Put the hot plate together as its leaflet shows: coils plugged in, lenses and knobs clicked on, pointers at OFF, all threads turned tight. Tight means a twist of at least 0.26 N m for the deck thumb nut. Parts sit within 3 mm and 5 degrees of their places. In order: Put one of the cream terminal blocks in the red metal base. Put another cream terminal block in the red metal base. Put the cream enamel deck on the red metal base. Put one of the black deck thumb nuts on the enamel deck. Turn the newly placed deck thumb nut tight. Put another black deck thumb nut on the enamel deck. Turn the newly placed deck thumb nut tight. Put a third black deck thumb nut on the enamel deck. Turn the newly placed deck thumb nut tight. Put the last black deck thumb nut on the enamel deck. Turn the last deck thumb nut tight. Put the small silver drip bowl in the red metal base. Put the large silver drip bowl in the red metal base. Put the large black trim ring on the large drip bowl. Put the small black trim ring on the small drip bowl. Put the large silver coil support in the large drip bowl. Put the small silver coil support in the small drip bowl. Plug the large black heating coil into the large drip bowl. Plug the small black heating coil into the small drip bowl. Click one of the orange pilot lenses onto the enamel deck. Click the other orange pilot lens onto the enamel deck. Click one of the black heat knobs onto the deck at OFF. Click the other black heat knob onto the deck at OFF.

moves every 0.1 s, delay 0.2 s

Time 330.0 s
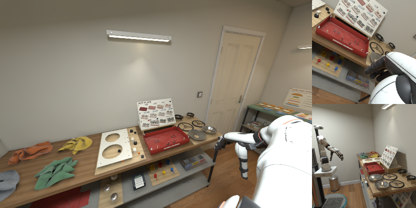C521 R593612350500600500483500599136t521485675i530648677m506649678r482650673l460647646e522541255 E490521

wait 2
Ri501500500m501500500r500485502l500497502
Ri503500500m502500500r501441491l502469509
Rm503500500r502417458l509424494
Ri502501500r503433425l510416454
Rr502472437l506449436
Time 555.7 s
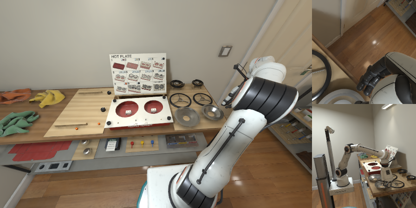C545 R624632381445582486580557520022t521545677i533588678m509588678r486557594l469555585e567546301 E495545

R498498499
hold
R498498499
hold
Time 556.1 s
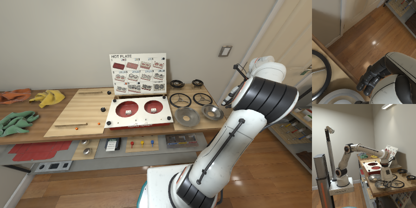C545 R624631381445582485580557520022t521545677i533588678m509588678r486557594l469555585e567546300 E495545

R499499499
hold
R500505499
R500514498
R499521498500501501500
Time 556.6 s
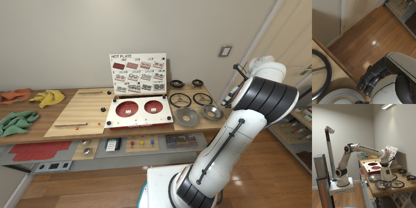C545 R624632381445582485580557520022t521545677i533588678m509588678r486557594l469555585e567546300 E495545

R498523498
R496522497
R492518496
R492511497
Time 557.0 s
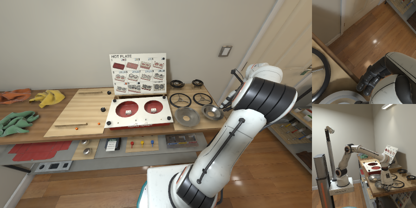C545 R623642380444582485579558519022t521545677i533588678m509588678r486557594l469555585e568547301 E495545

hold
R499500499
hold
Rt500507500i500494500m500495500
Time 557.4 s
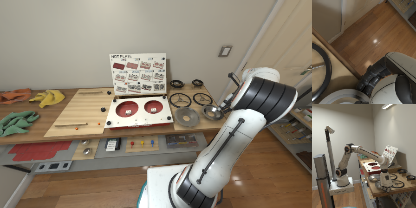C545 R621646380444582486580557519022t521545677i533588678m509588678r486557594l469555585e567546301 E495545

hold
Rt500507499i500494499m500495500
Rt500501499i500494499m500495500
Ri500495500m500495500
Rt500499500i500496500m500495500
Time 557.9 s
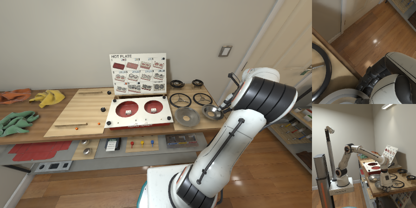C545 R621645380444582486580557519008t521551677i534580678m509582678r486557594l469555585e567546301 E495545

Rt500499500i500495500m500495500
Rt501505499i499498499m500498499r500500499l501500499
Rt502517494i498494497m499494496r500501496l501501497
Rt503528490i497490495m499490494r500500496l501501496
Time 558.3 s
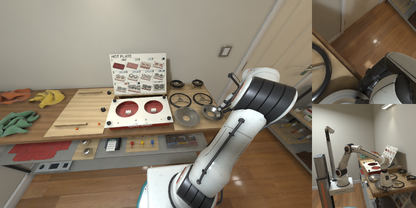C545 R621646380444582486580557519005t521550676i534575678m509577678r486557594l470555585e567546301 E495545

R499492499t503528489i497487495m499488494r500500496l501501496
R499480500m499488494r500500496l501501496
R492467500i498486495r500500496
R480460500r500501496l500501497
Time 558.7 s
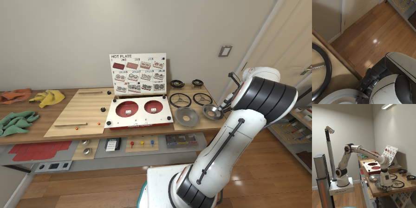C545 R621642380444582486580557519000t521554675i533576677m508577677r486557588l470557580e566545300 E495545

R468459501r500501496l500501497
R459464502
R452471503r500501496l500501497
R448478502
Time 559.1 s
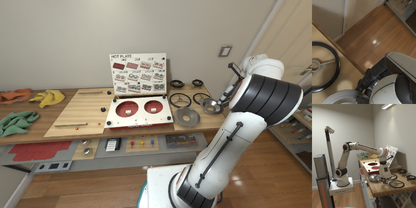C545 R611627381445582487580557519000t521554675i534574677m508577677r486558584l470558576e561541296 E495545

R446485502500499501500
R444492503r499502498l500501498
R443497503
R444499503
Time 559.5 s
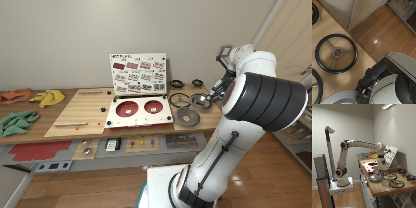C545 R585619382446583487580556520000t521554675i534574677m508577677r486559580l469559573e548535287 E495545

R444499503
R444500503
R445500503
R444500503
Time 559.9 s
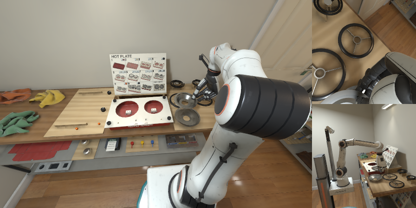C545 R561618384446583487580556520000t521554675i534574677m508577677r486560579l469560572e541533282 E495545

R444501503
R444502502
R445504502
R447507503
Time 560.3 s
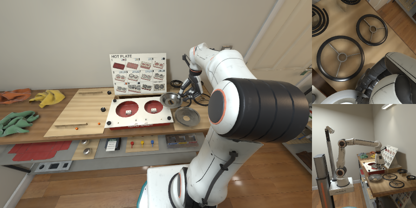C545 R536619385446583486580556520000t521554675i534574677m508577677r486560579l469560572e537533280 E495545

R452509503
R461509502
R476506501
R490502500t502526489i496487494r500501500
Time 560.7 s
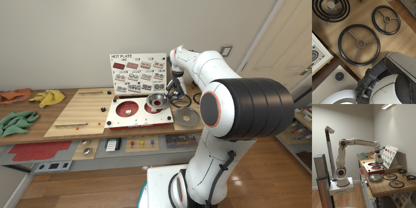C545 R516623387446583486580556520000t521554675i534574677m508577677r486560579l469560572e534533282 E495545

hold
hold
hold
hold
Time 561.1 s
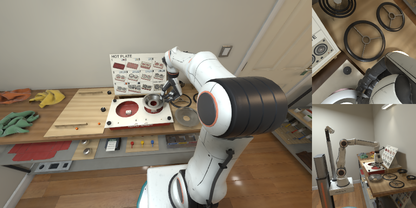C545 R513623387445582486580557520000t521554675i533574677m508577677r486561579l469560572e534533283 E495545

hold
R503500499
hold
hold
hold
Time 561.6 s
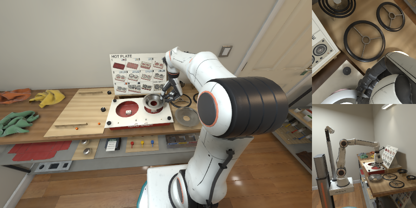C545 R513624387445582486580557520000t521554675i533574677m508577677r486561580l469560572e534533282 E495545

R500507499
R500515499
R500518499
R500516499500500499500
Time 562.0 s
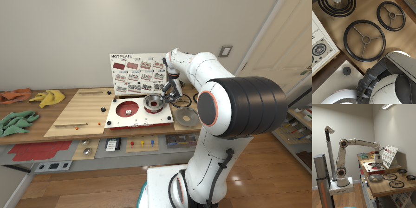C545 R513627387445582486580557520000t521554675i533574677m508577677r486561580l469560572e534533283 E495545

R499509498501500494500
R497500498503500489500t501520493i497490496m500491496
R497498498503500489500t500507498i499497499m500497499
R498498499503500491500t500499500i500501500m500501500
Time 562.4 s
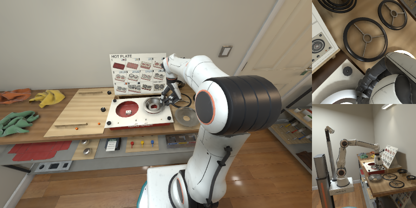C545 R513632386452587488584550521000t521554675i533574677m508576677r486561580l469560572e533533283 E495545

R499499499502500491500m500502500
R499500499502500491500t500501500m500500499
R499500500502500491500t500501500i500499500m500500499
R499500499502500491500t500498499i500501499m500502499
